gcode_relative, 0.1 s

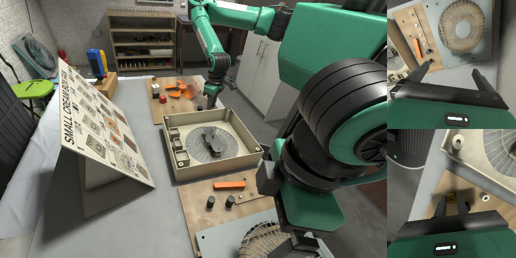R 449 -175 831, 0 0 -100, 89 46 0, 24. L 687 350 1015, 0 1 -100, 57 82 1, 110. Base. Camera 874 393 1302, -39 -64 -66, -89 45 8

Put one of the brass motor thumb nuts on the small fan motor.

T1 G91 G1 X1.1 Y2.3 Z18.7 A-0.1 B0.2 C0.3 S0.0
